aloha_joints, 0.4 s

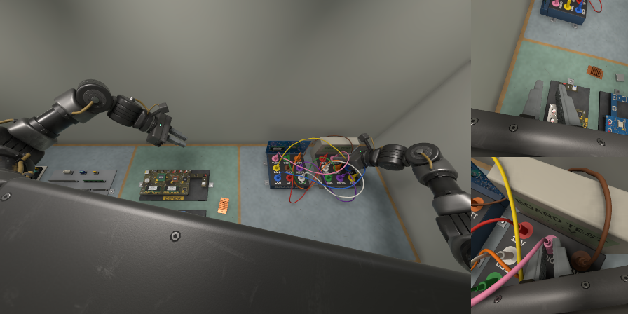R joints 35 42 -34 64 -59 -8 29, 594 -369 67, 37 45 -81, 78 -63 1, 12. L joints 36 61 -40 111 -68 5 -133, 450 287 213, 13 -63 -77, -98 -20 0, 21. Torso joints 880. Base. Head 12 60. Camera 115 14 759, 49 10 -87, 20 -98 0
[0.624, 1.060, -0.696, 1.931, -1.182, 0.081, -2.313, 0.19, 0.610, 0.737, -0.602, 1.114, -1.036, -0.138, 0.509, 0.11, 0.880, 0.000, 0.000, 0.000, 0.202, 1.050]

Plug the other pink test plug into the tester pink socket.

[0.623, 1.062, -0.695, 1.933, -1.182, 0.082, -2.313, 0.19, 0.614, 0.739, -0.603, 1.125, -1.045, -0.151, 0.522, 0.00, 0.880, 0.000, 0.000, 0.000, 0.201, 1.050]
